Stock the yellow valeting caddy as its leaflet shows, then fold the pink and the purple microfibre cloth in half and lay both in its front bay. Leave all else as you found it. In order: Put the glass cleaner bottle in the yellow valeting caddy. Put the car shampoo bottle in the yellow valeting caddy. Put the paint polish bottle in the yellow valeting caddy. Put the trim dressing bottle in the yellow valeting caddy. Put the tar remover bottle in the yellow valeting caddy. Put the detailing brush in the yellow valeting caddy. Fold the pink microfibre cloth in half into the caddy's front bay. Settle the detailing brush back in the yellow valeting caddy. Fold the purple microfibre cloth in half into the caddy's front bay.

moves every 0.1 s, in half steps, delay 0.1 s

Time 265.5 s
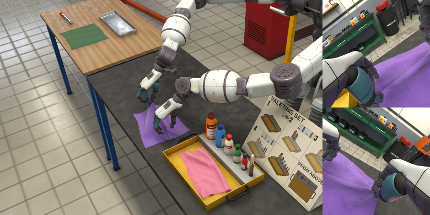C539 R463803636500600500409500459004t517557652i530569655m506594654e533711746 L480809586500600500591500542041t522472653i529411654m506412654e609729554

hold
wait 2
L501512510500502500500t500498500i500501500m500502500e495500506
L502522520t500496500i500504500m500504500
L502528520500502500500t500496500m500504500
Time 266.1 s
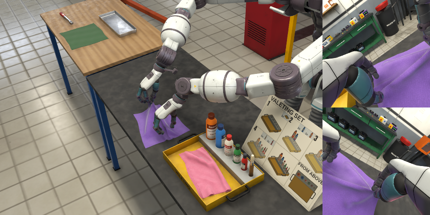C539 R463803636500600500409500459004t517557652i530569655m506594654e533711746 L481811589500600500591500542038t522471653i529413654m506413654e608730556

L502528512500502500500t500496500i500504500m500504500
L502528506t500499500i501500500m501500500
L501526502t500495499i500502500m500501500
L500522500t499499500
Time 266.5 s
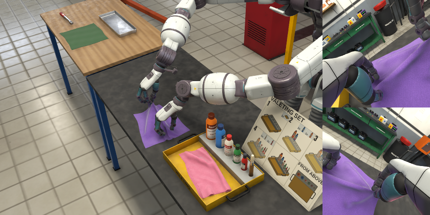C539 R463803636500600500409500459004t517557652i530569655m506594654e533711746 L481818590500600500591500541030t522466653i530416654m506416654e608733558

L500518500t500497500
L500512500t500501500
Lt500498500i500501500m500501500
Lt500494499i500504500m500502500
